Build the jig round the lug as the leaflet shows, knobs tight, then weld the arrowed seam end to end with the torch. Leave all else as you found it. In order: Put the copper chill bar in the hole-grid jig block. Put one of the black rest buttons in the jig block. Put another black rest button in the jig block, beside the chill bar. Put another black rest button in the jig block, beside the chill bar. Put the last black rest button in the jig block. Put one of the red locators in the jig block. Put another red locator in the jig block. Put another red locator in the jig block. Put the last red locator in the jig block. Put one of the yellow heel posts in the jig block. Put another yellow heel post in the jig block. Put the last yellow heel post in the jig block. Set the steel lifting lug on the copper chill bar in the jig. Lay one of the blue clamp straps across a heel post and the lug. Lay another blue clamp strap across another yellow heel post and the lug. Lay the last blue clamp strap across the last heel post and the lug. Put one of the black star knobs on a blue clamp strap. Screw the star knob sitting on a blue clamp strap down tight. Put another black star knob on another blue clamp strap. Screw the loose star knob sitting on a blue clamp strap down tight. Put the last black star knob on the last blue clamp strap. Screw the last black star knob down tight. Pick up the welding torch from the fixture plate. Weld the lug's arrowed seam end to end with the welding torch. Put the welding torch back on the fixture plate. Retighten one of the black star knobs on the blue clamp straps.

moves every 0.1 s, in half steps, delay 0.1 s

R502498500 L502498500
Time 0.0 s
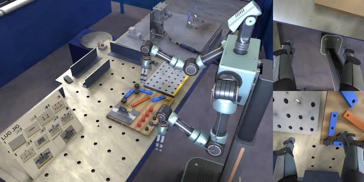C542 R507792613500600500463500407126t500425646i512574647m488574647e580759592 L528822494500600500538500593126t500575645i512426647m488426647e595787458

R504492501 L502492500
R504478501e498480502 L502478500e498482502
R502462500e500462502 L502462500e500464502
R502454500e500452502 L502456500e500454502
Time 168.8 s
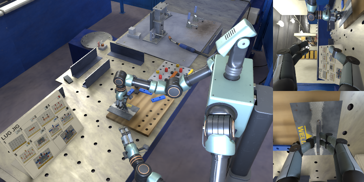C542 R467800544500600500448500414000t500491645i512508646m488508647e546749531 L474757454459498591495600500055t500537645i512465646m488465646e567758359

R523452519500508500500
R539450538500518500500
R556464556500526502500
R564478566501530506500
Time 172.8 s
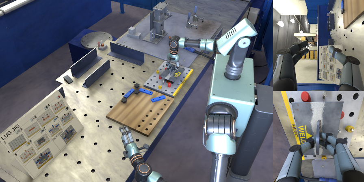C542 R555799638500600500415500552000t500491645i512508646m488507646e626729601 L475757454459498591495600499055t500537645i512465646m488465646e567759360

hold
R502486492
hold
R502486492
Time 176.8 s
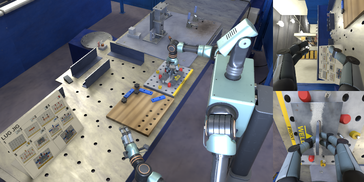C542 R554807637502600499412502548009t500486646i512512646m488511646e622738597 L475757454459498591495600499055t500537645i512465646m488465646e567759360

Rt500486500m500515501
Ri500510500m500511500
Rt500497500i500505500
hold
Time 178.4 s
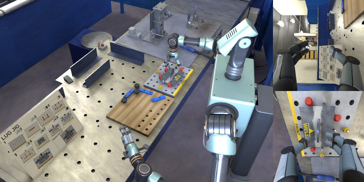C542 R553791636502600500412502548037t500472645i512526646m488526646e624728601 L475757454459498591495600499055t500537645i512465646m488465646e567759360

R422486452500504500500
R396490436500504500500
R389492431500504500500
R392496429500504500500
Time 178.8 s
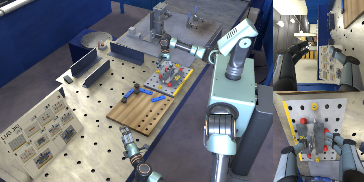C542 R533790625501600499414502551037t500472645i512526646m488526646e603747592 L475757454459498591495600499055t500537645i512465646m488465646e567759360

R392498429502504502500
R394496430502504502500
R395496432502504500500
R393498434502504500500
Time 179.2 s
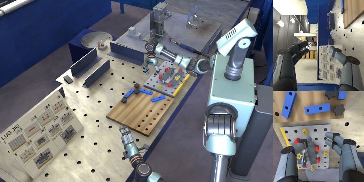C542 R510789611501600499415501553037t500472645i512526646m488526646e578754578 L475757454459498591495600500055t500537645i512465646m488465646e567759360

R393498434500504500500
R391504431500504502500
R397516434502504502500
R408534441502504502500
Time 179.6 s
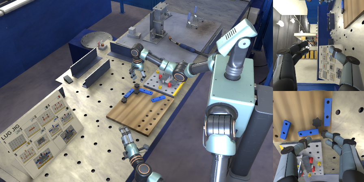C542 R487791597501600499417501556037t500472645i512526646m488526646e557749565 L474757454459498591495600500055t500537645i512465646m488465646e567759360

R424554452502504502500
R446570465
R471568482
R489556494
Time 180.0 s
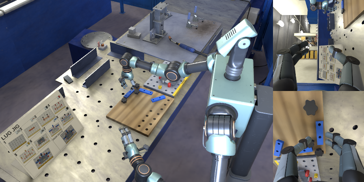C542 R473804589501600500418501557037t500472645i512526646m488526646e546740558 L475757454459498591495600500055t500537645i512465646m488465646e567759359

R500530502
R504508501
hold
hold
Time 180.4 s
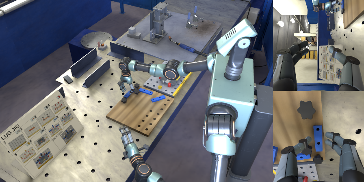C542 R473808589500600500418500557037t500472645i512526646m488526646e546739558 L475757454459498591495600500055t500537645i512465646m488465646e567759359

hold
hold
R504500503
R505500505
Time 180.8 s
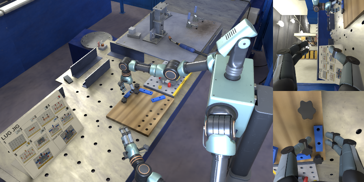C542 R473808589500600500418500557037t500472645i512526646m488526646e546739558 L475757454459498591495600500055t500537645i512465646m488465646e567759360

R505498505
hold
hold
hold
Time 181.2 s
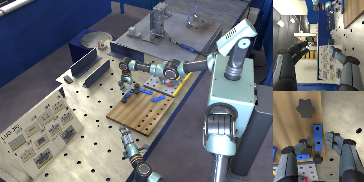C542 R473808590500600500418500557037t500472645i512526646m488526646e545738558 L475757454459498591495600500055t500537645i512465646m488465646e567759360

R504506499
R506514499502502502500
R504518499
R506518499
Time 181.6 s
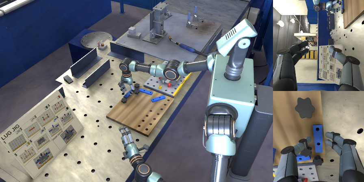C542 R473811590499600500418499558037t500472645i512526646m488526646e546739558 L475757454459498591495600500055t500537645i512465646m488465646e567759360

R504516499
R504516499
hold
hold
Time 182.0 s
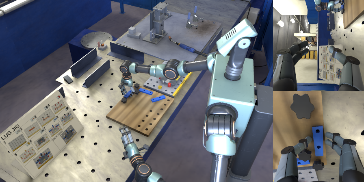C542 R473814590499600500418499558037t500472645i512526646m488526646e545737558 L475757454459498591495600500055t500537645i512465646m488465646e567759360

R504500499
hold
Rt500504500i500496500m500496500
Rm500495500
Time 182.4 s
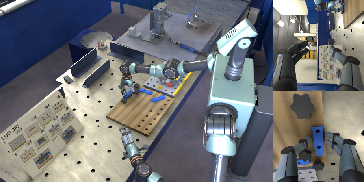C542 R473814590499600500418499558036t500473645i512526646m488526646e545737558 L475757454459498591495600500055t500537645i512465646m488465646e567759360

Rt500505500i500496500
Rt500505500i500496500m500495500
Rt500505500i500496500m500495500
Rt500505500i500496500m500495500
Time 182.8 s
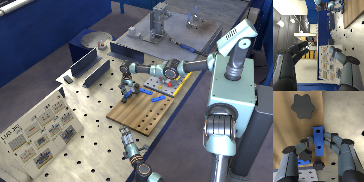C542 R473814590499600500418499558026t500478645i512521646m488521647e545737558 L475757454459498591495600500055t500537645i512465646m488465646e567759360

Rt500505500i500496500m500501500
Rt500499500i500495500m500501500
Rt500509497i500494498m500492498
Rt500519492i500486495m500484495
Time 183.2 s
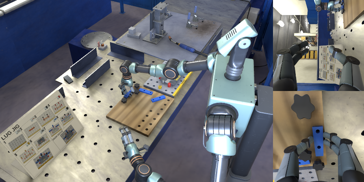C542 R473814590499600500418499558023t500479646i512519647m488520647e545737558 L475757454459498591495600500055t500537645i512465646m488465646e567759360

R504498501t500527487i500481491m500479491
R504478501i500482492m500481492
R504452501i500481492m500480492
R508416502500500502500
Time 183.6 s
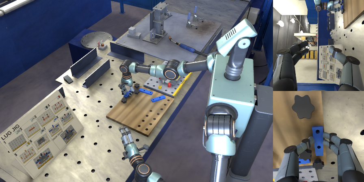C542 R473810590499600500418499558020t500481645i512518646m488518646e546740558 L474757454459498591495600500055t500537645i512465646m488465646e567759360

R514390503499500504500
R523376507500500508500
R531382510502498511500
R553402521502498513500
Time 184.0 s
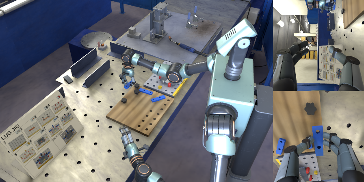C542 R477787591494600501418494557020t500481645i512518646m488518646e552747560 L475757454459498591495600500055t500537645i512465646m488465646e567759359

R579424532500498512500
R602460541498498512500
R615484546496496511500
R621496547497494505500
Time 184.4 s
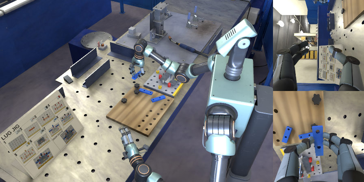C542 R495778598484599501418486556020t500481645i512518646m488518646e572755572 L475757454459498591495600500055t500537645i512465646m488465646e567759359

R623496547500496498500
R619498546500496490500
R615502546501496486500
R602526541499498485500
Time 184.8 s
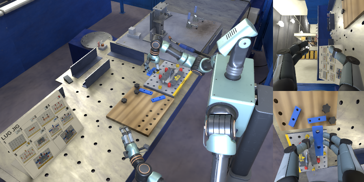C542 R520778607489599501416490553020t500481645i512518646m488518646e598751588 L475757454459498591495600499055t500537645i512465646m488465646e567759360

R584558531499498485500
R561588522501498486500
R534600513500498490500
R516590503
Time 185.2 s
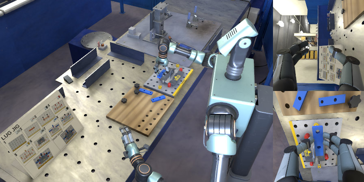C542 R534795612498600500414498552020t500481645i512518646m488518646e610751590 L475757454459498591495600499055t500537645i512465646m488465646e567759360

R506562499
R504530499
hold
hold
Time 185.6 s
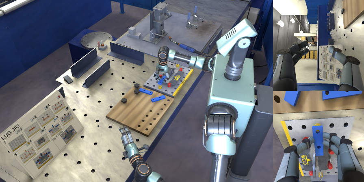C542 R534804613498600500414499552020t500481645i512518646m488518646e610754587 L475757454459498591495600500055t500537645i512465646m488465646e567759360

hold
hold
hold
R500496498
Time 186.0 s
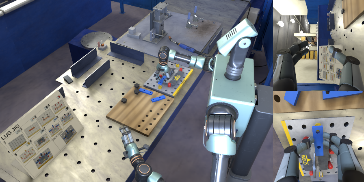C542 R534804613498600500414499552020t500481645i512518646m488518646e610754587 L475757454459498591495600499055t500537645i512465646m488465646e567759360

R499496496
hold
hold
hold
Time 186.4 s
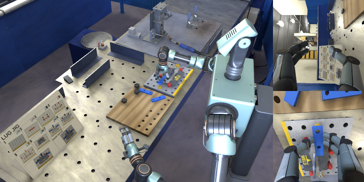C542 R534804612498600500414499552020t500481645i512518646m488518646e610754587 L475757454459498591495600500055t500537645i512465646m488465646e567759360

hold
hold
hold
hold
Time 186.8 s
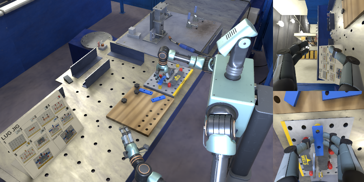C542 R534804612498600500414499552020t500481645i512518646m488518646e610754587 L475757454459498591495600499055t500537645i512465646m488465646e567759360

hold
hold
R504496499
hold
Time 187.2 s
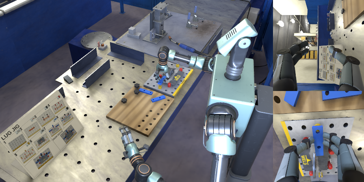C542 R534804612498600500414499552020t500481645i512518646m488518646e610754587 L475757454459498591495600499055t500537645i512465646m488465646e567759360

hold
hold
R502498498502502498500
R502498498505502497500
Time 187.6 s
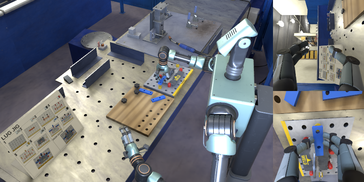C542 R534804612499600500415499552020t500481645i512518646m488518646e610754587 L475757454459498591495600499055t500537645i512465646m488465646e567759360

R500500498505502497500
R502504498
R502506498
R502508498
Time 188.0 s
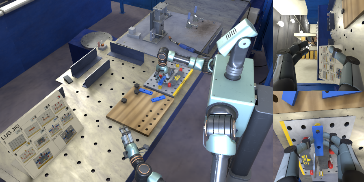C542 R534805612500600502415499553020t500481645i512518646m488518646e609756585 L475757454459498591495600499055t500537645i512465646m488465646e567759360

R502508498
R502506498
R502506498
R502506498
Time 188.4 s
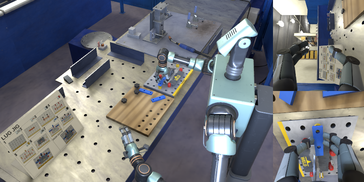C542 R534807612500600502415499553020t500481645i512518646m488518646e609757584 L475757454459498591495600499055t500537645i512465646m488465646e567759360

R503508496
R502508498t500524489m500479491
R502506498
R502506498
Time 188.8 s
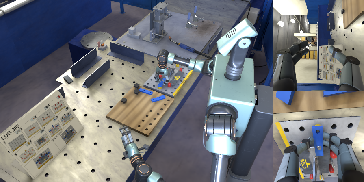C542 R534810612500600502415499553020t500481645i512518646m488518646e609757584 L475757454459498591495600499055t500537645i512465646m488465646e567759360

R502504498
hold
hold
hold
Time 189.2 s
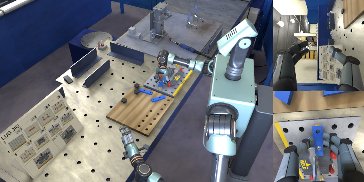C542 R534810612500600503415499553020t500481645i512518646m488518646e608758583 L475757454459498591495600500055t500537645i512465646m488465646e567759360

R502498500
hold
hold
hold
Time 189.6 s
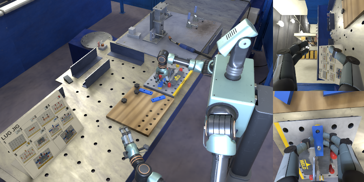C542 R534810612500600502415499553020t500481645i512518646m488518646e608758583 L475757454459498591495600500055t500537645i512465646m488465646e567759360

R502500498t500515495i500488496m500487496
Rt500503499i500498499m500498499
R502502498t500499500i500501500m500501500
Rt500498500i500502500m500502500
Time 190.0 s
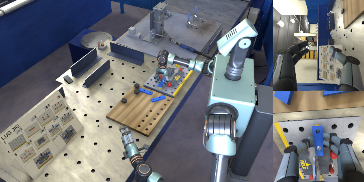C542 R534810612500600503415499553022t500479645i512519646m488519646e608758583 L475757454459498591495600500055t500537645i512465646m488465646e567759360

Rt500497500i500503500m500503500
Rt500495500i500506500m500506500
Rt500494500i500506500m500506500
Rt500496500
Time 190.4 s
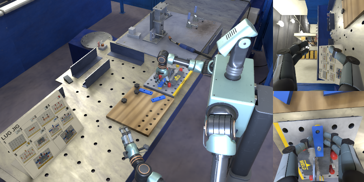C542 R534810612500600502415499553032t500475645i512524646m488524646e608758583 L475757454459498591495600500055t500537645i512465646m488465646e567759360

hold
hold
hold
R502496498
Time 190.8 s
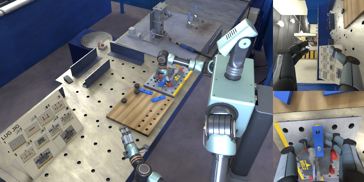C542 R534810612500600502415499553036t500473645i512526646m488526647e608758583 L475757454459498591495600500055t500537645i512465646m488465646e567759360

hold
hold
R502490498
R502474498
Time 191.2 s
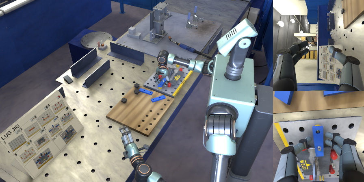C542 R534810612500600502415499553036t500473645i512526646m488526647e609758583 L475757454459498591495600500055t500537645i512465646m488465646e567759360

R499460485500508502500
R493458454500524502500
R487466420498540500500
R482482396496552499500
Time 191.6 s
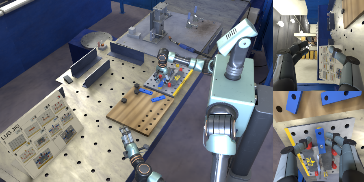C542 R532802604500600502424499565036t500473645i512526646m488526647e608759582 L475757454459498591495600499055t500537645i512465646m488465646e567759360

R478496387496558501500
R478510387495558503500
R484520405497548504500
R493530442498530500500
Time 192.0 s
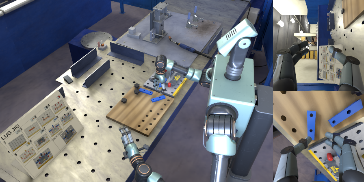C542 R527804582498600500455499589036t500473645i512526646m488526647e603770567 L475757454459498591495600500055t500537645i512465646m488465646e567759360

R498532471501514496500
R499520494501504496500
R500506500
hold
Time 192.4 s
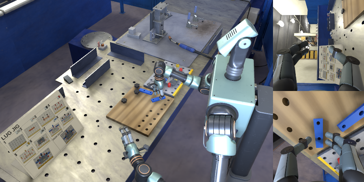C542 R527808578501600500461500592036t500473645i512526646m488526647e601773561 L475757454459498591495600500055t500537645i512465646m488465646e567759360

hold
hold
hold
hold
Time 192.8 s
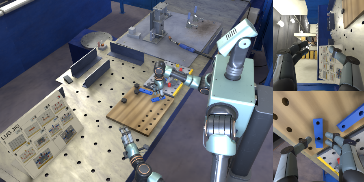C542 R527808578501600500461500592036t500473645i512526646m488526647e601772561 L475757454459498591495600500055t500537645i512465646m488465646e567759360

R502500502
hold
hold
hold
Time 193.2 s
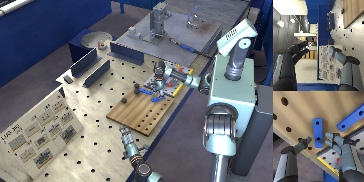C542 R527809578501600500461500592036t500473645i512526646m488526647e601772561 L475757454459498591495600500055t500537645i512465646m488465646e567759360

R502504500
R502512500
R504518499
R504518499
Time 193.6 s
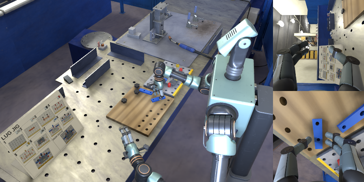C542 R527811578501600500461500592036t500473645i512526646m488526647e601773560 L475757454459498591495600500055t500537645i512465646m488465646e567759360

R502520500
R502518500
hold
hold
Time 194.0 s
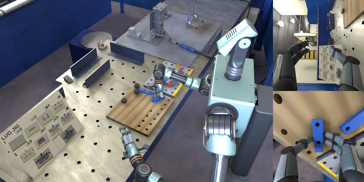C542 R527814578501600500461500592036t500473645i512526646m488526646e602773559 L475757454459498591495600500055t500537645i512465646m488465646e567759360

hold
Rt500504500i500496500m500495500
hold
hold
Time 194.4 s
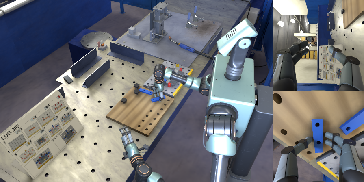C542 R527814578501600500461500592031t500475645i512524646m488524646e602773559 L475757454459498591495600500055t500537645i512465646m488465646e567759360

Rt500504500i500496500m500495500
Rt500504500i500496500m500496500
Rm500496500
Rt500501500i500496500m500495500
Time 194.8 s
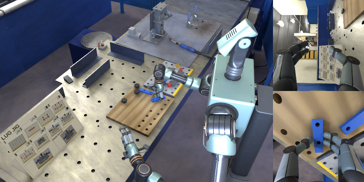C542 R527814578501600500461500592024t500479645i512520646m488520647e602773559 L475757454459498591495600500055t500537645i512465646m488465646e567759360

R502500500i500501500m500499500
Rt500510497i500493498m500493498
Rt500520492i500486495m500486495
Rt500526488i500481493m500481492
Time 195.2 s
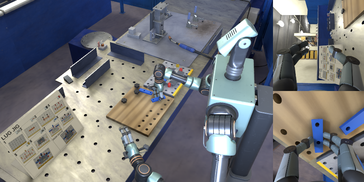C542 R527814578501600500461500592021t500480645i512519646m488519646e602773559 L475757454459498591495600500055t500537645i512465646m488465646e567759360

Rm500481492
R502488500i500480493m500479492
R502468502500502500500i500480492m500480492
R503444515500506502500
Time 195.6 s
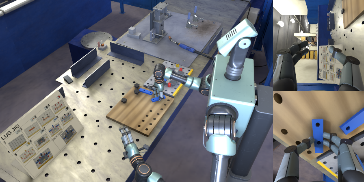C542 R527812578501600500461500592020t500481645i512518646m488518646e601773560 L475757454459498591495600500055t500537645i512465646m488465646e567759360

R507424536497514505500
R513430566497526504500
R515458597500538498500
R518484614501544496500
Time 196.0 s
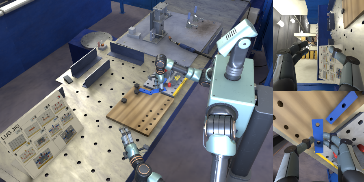C542 R529800591499600500478500598020t500481645i512518646m488518646e604764575 L475757454459498591495600500055t500537645i512465646m488465646e567759360

R518494616500544498500
R518496616500544500500
R520496616502546500500
R520496616502546500500
